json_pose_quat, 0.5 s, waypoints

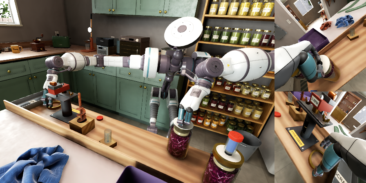R 430 -803 49, 1 1 -100, 100 8 1, 102, tips 21 -3 154, 30 119 155, 6 119 155. L 719 -41 168, 1 -1 -100, -86 51 -1, 6, tips 24 -38 133, 27 -74 134, 9 -55 79. Camera 1233 -229 532, -91 -4 -41, -7 100 7
{"right": {"position": [0.430, -0.803, 0.049], "rotation": [0.001, -0.678, -0.735, -0.006], "gripper": 0.102, "thumb": [0.021, -0.003, 0.154], "index": [0.030, 0.119, 0.155], "middle": [0.006, 0.119, 0.155]}, "left": {"position": [0.719, -0.041, 0.168], "rotation": [0.004, -0.496, 0.868, -0.006], "gripper": 0.006, "thumb": [0.024, -0.038, 0.133], "index": [0.027, -0.074, 0.134], "middle": [0.009, -0.055, 0.079]}}

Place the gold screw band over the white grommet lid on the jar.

{"right": {"position": [0.429, -0.806, 0.019], "middle": [0.006, 0.120, 0.155]}, "left": {"position": [0.719, -0.041, 0.169], "gripper": 0.008, "thumb": [0.024, -0.037, 0.133], "index": [0.027, -0.075, 0.134]}}
